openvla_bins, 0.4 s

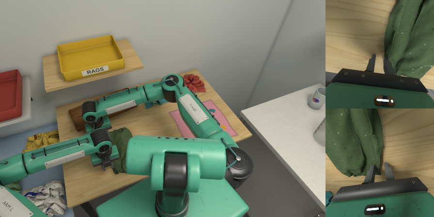R -294 144 1084, 9 63 77, -92 35 -19, 28. L -250 265 975, -6 68 73, 92 -25 30, 24. Base. Camera 921, 1 -67 -74

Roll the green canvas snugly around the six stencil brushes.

128 129 129 128 128 128 64 128 129 128 128 128 128 56 128 128 128
